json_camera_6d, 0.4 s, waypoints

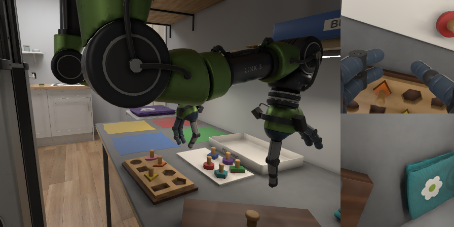R 286 108 487, 42 82 38, 80 -54 28, 126, tips 0 -75 146, 12 74 147, -12 74 147. L 57 104 769, -2 97 24, 62 20 -76, 31, tips 0 24 146, 12 -23 147, -12 -23 146. Base. Camera 1147, 1 -98 -20
{"right": {"position": [0.286, 0.108, 0.487], "rotation": [-0.432, -0.183, 0.883, 0.797, -0.537, 0.278], "gripper": 0.126, "thumb": [0.000, -0.075, 0.146], "index": [0.012, 0.074, 0.147], "middle": [-0.012, 0.074, 0.147]}, "left": {"position": [0.057, 0.104, 0.769], "rotation": [0.783, -0.128, 0.608, 0.621, 0.200, -0.758], "gripper": 0.031, "thumb": [0.000, 0.024, 0.146], "index": [0.012, -0.023, 0.147], "middle": [-0.012, -0.023, 0.146]}, "base": [0.000, 0.000, 0.000]}

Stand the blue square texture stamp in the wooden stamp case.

{"right": {"position": [0.286, 0.109, 0.487], "rotation": [-0.432, -0.182, 0.883, 0.796, -0.537, 0.278], "gripper": 0.126, "thumb": [0.000, -0.075, 0.146], "index": [0.012, 0.074, 0.147], "middle": [-0.012, 0.074, 0.147]}, "left": {"position": [0.162, 0.105, 0.819], "rotation": [0.811, -0.110, 0.575, 0.585, 0.175, -0.792], "gripper": 0.031, "thumb": [0.000, 0.024, 0.146], "index": [0.012, -0.024, 0.147], "middle": [-0.012, -0.024, 0.146]}, "base": [0.000, 0.000, 0.000]}
